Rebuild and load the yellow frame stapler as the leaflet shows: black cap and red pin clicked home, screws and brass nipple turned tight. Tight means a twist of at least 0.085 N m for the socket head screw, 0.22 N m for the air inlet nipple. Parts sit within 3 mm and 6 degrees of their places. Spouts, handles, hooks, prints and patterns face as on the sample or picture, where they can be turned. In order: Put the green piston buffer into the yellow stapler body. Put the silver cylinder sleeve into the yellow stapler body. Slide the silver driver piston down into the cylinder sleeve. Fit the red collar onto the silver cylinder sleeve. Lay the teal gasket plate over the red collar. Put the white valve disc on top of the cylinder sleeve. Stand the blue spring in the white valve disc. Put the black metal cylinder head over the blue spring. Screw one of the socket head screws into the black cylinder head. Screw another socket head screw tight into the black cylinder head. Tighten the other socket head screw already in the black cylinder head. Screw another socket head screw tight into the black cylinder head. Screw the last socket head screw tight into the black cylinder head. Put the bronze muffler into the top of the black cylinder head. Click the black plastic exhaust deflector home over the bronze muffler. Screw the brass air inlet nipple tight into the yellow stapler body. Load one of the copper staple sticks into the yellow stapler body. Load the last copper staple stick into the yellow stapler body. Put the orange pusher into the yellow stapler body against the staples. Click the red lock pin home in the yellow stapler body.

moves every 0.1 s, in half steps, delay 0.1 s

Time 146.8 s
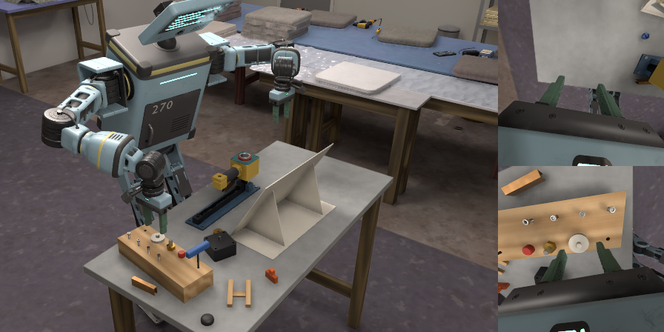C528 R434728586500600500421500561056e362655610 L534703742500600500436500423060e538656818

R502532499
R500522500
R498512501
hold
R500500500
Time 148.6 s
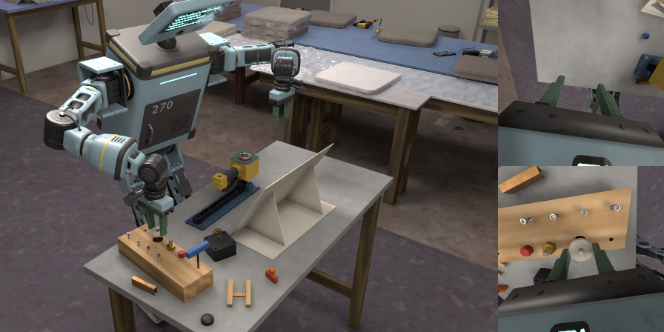C528 R435729587500600499421500561042e362656610 L534703742500600500436500423060e538656818

R546468568
R553474580
R557478585
R558480586
R559480588e558486501
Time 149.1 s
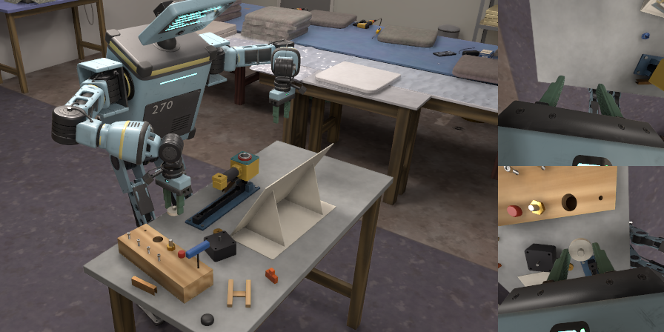C528 R447721605500600499421500561042e371652609 L534703742500600500436500423060e538656818

R559480588e565484503
R558482586e568488506
R558482586e571490511
R559480588e575488516
R559480588e577490519
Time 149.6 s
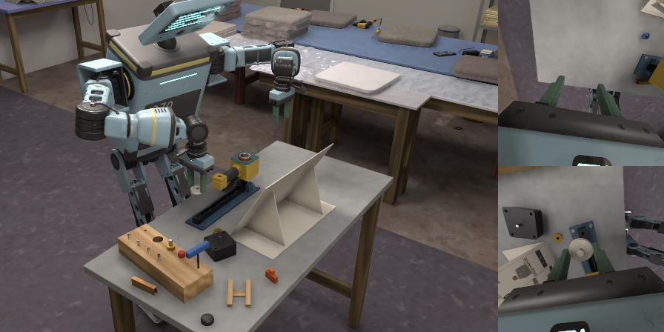C528 R463715629500600499421500561042e388648610 L534703742500600500436500423060e538656818

R558480586e578490523
R558480586e580488529
R559478588
R559480588
R559480588
